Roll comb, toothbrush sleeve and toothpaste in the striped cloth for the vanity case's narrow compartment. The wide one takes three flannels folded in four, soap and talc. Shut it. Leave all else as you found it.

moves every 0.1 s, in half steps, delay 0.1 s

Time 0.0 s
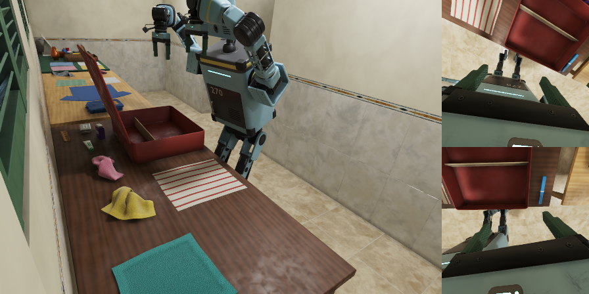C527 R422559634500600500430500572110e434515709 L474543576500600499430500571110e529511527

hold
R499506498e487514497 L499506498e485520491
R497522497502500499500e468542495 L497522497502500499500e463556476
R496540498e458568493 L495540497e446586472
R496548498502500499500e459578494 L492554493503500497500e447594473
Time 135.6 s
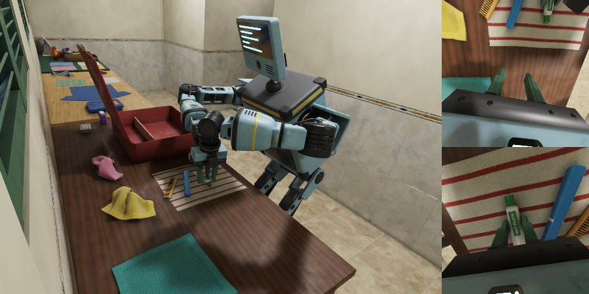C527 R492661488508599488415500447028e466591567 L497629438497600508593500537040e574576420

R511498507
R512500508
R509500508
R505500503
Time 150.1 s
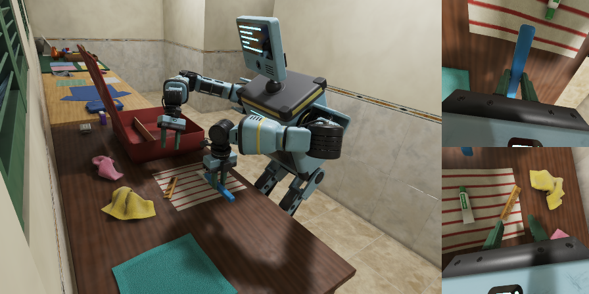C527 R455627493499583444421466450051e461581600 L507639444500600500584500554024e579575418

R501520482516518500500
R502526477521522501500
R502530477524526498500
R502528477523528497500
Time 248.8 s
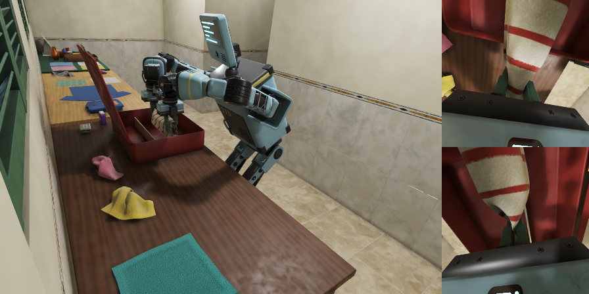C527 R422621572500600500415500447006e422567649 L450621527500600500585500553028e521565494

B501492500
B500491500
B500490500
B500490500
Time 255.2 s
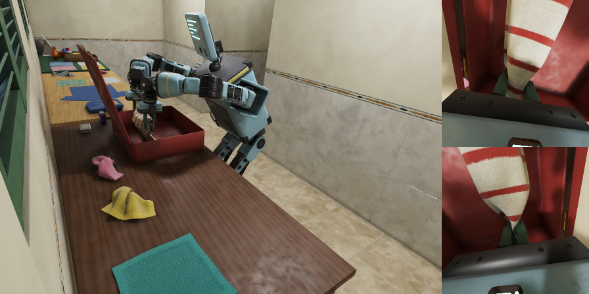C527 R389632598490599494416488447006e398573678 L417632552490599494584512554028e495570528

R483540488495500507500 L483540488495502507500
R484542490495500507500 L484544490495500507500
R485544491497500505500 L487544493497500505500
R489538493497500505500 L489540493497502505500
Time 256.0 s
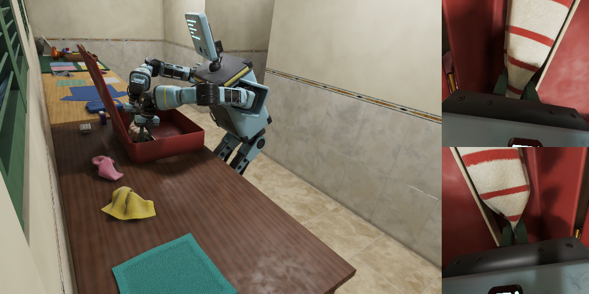C527 R383649594483598489417480448006e397581676 L412649549483598489583520552028e492578527

hold
hold
hold
hold
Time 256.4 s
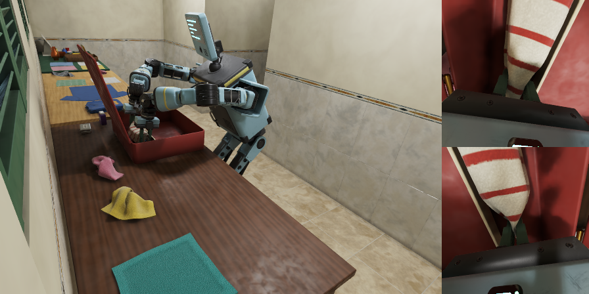C527 R383650594483598489417480448006e397581676 L412650549483598489582521553028e491579527

hold
hold
hold
hold
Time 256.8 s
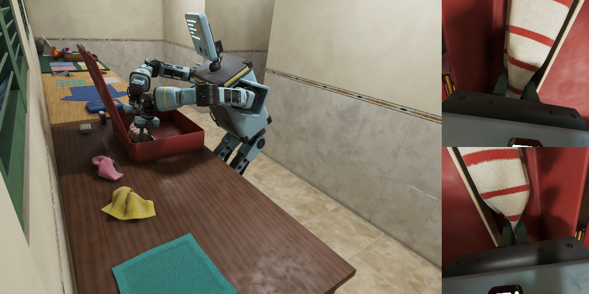C527 R383650594483598489417480448006e397581676 L412650549483598489583521553028e491579527

R500506500 L500506500
R500512500 L500512500
R497518500 L499518498
R496522498e501504494 L497520497e498504501
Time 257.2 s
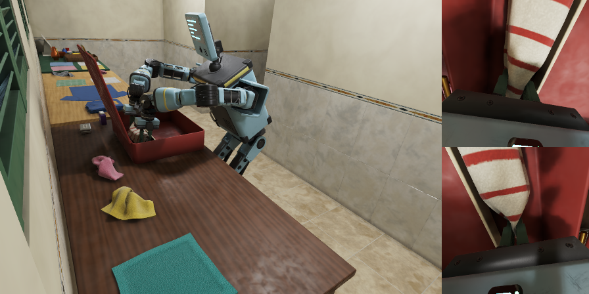C527 R383651594483598489417480448006e397582676 L412652549483598489583521553028e491579527

R496522498 L497522497
R495520497 L495522497
R491520495 L491522495
R488518492 L489518493
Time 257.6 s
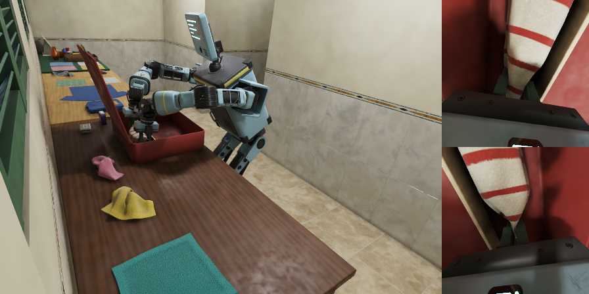C527 R382656594483598489417480448006e396584674 L411656548483598489583520553028e490581528

R488514492 L490514490
R488512492 L490512490
R489508493 L491508495
R493506495 L492506496
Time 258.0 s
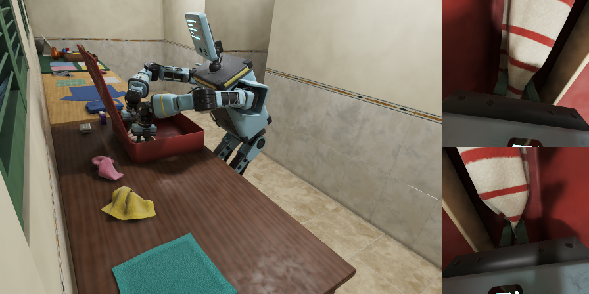C527 R379659592483598489417480448006e397587672 L408659546483598489583520553028e488584529

R495504497
hold
hold
R500500500
R500500500501500502524 L500504500500502500519
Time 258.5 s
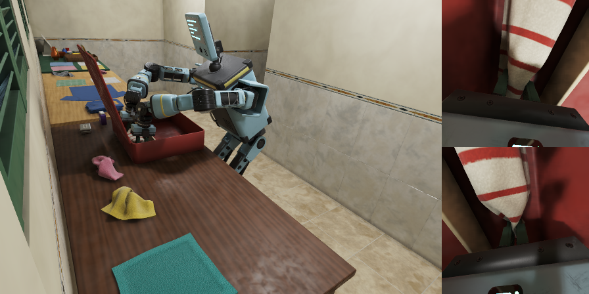C527 R378660592483598489417479448006e397587672 L407659546483598489582521553028e488585529

hold
hold
hold
hold
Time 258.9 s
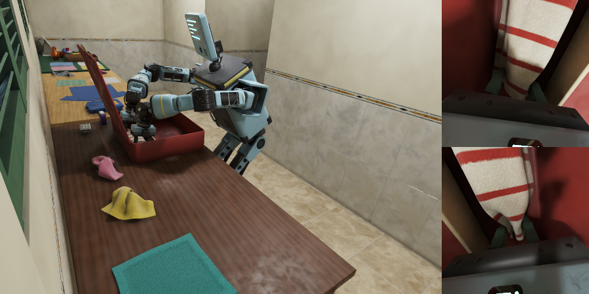C527 R378660592482598489417479448030e397587671 L407660546482598489583521552046e488585529

hold
R503484503 L504486502
R505466506 L508468504
R508450509 L510448502e513466497
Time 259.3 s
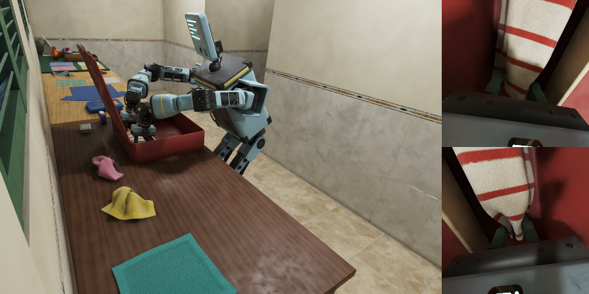C527 R379659592482598489417479448030e397587672 L408659546483598489583521552047e488585529

R509442511e502462519 L514440501
R504438515 L516438497
R502438519500500497500 L519438495502500499500
R502440522 L521440491502500496500
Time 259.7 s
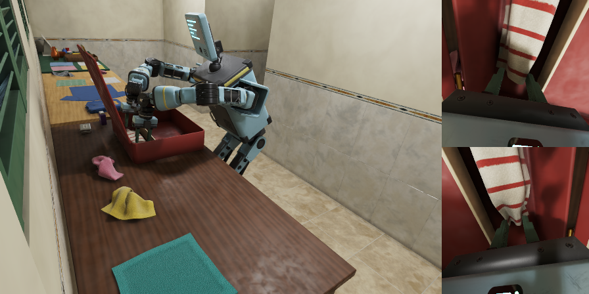C527 R380647594482598489417479448030e397580675 L411647546482598489583521552047e492577527

R499440524503500497500 L522440490502500496500
R500442526505500496500 L525442490502500496500e522470495
R500442528503500495500 L527442489502500496500e526470494
R502444532503500495500 L530444489503500495500e528474493
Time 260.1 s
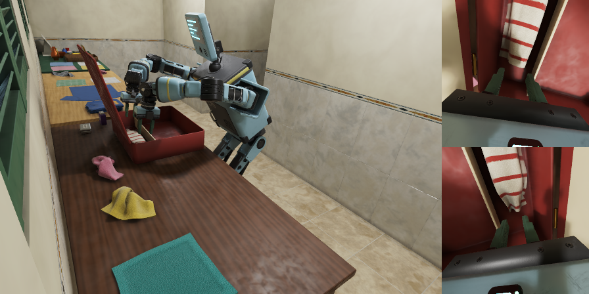C527 R381633599484598490417482448030e397574681 L415634544485598490583518552047e497571526

R504444533503500495500 L531446490505500493500e525480493
R505450532505500493500 L531450493505500493500e522480495
R505458529505500493500 L531456493505500493500e520482496
R505466525505500493500 L526466494505500493500
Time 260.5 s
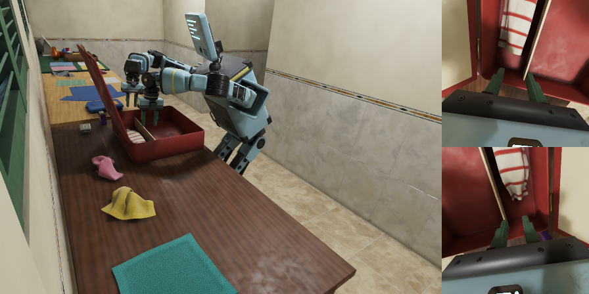C527 R382622606489599493416487447030e398569686 L422622542489599493584513553047e502566524

R504476520503500495500 L519476495503500495500
R500486510e503488507
L503496500
L500500500
